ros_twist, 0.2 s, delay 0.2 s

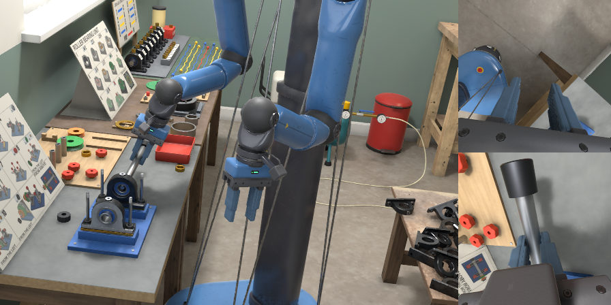R 304 -243 77, 23 -26 -94, -62 71 -35, 19. L 420 276 179, 13 2 -99, 94 -32 12, 40. Base. Camera 1267 1032 832, -66 -63 -41, -72 69 9

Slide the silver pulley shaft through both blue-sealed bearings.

right_twist: {linear: {x: 0.130, y: 0.112, z: -0.003}, angular: {x: 0.00, y: 0.00, z: 0.00}}
right_gripper: {position: 0.000}
left_twist: {linear: {x: 0.000, y: 0.000, z: 0.000}, angular: {x: 0.00, y: 0.00, z: 0.00}}
left_gripper: {position: 0.040}
cmd_vel: {linear: {x: 0.000, y: 0.000}, angular: {z: 0.00}}
